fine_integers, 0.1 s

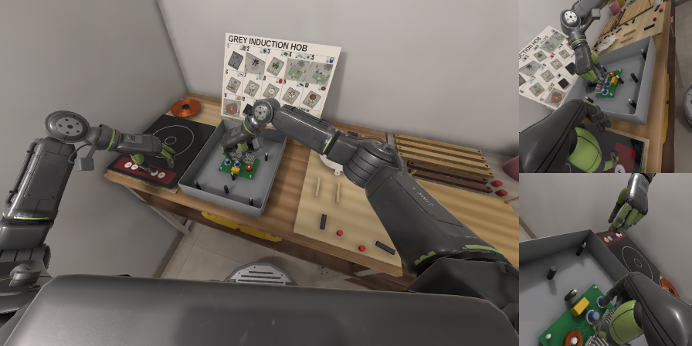R 506 113 65, 2 2 -100, -1 100 2, 15, tips 15 26 124, 15 68 126, 6 44 74, -10 40 66, -21 39 60. L 418 338 109, 4 -2 -100, -48 88 -4, 37, tips 15 -21 124, 23 -73 125, 7 -72 125, -10 -40 66, -22 -39 60. Base. Head 3 55. Camera 96 6 555, 57 3 -82, 5 -100 0
50558,11307,6503,-125,31252,258,1526,1548,2558,12403,1535,6793,12573,639,4376,7388,-960,4025,6601,-2146,3882,5955,41821,33811,10924,-7649,30140,-449,3683,1492,-2067,12427,2321,-7268,12540,665,-7232,12484,-1027,-4007,6577,-2172,-3877,5953,0,0,0,484,9568

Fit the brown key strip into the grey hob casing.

50575,11315,6482,-125,31258,256,1963,1448,2058,12503,1534,7493,12673,539,4376,8088,-963,4033,6581,-2127,3871,5966,41820,33810,10933,-7648,30138,-452,3676,1493,-2082,12403,2322,-7334,12533,668,-7238,12480,-1034,-4005,6565,-2142,-3870,5958,13,-2,-3,487,9567
